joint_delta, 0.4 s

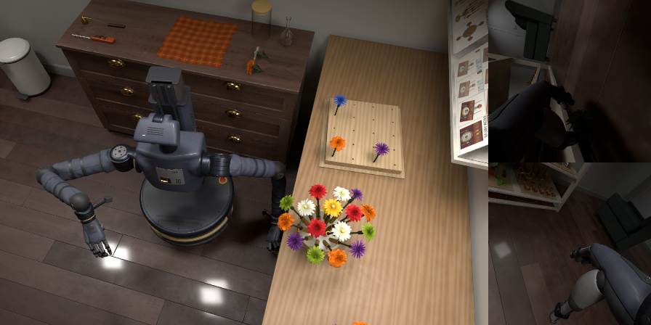R joints 91 70 -66 128 -93 77 -150, 442 -221 590, 0 -1 -100, 87 49 0, 96, tips 15 -12 123, 21 106 124, 4 106 125, -13 107 122, -28 104 102. L joints -35 54 -32 67 57 42 -38, 210 527 50, 45 40 -80, -82 54 -19, 46, tips 15 -16 124, 24 -78 126, 6 -77 125, -10 -40 66, -21 -39 60. Torso joints 169. Base. Camera 932 438 2076, -53 -6 -84, -10 100 -1

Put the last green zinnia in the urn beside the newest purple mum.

Rt500500500 L516493492482490500511501t500500500i500500499m500500500r500500500l500500500 B500500500
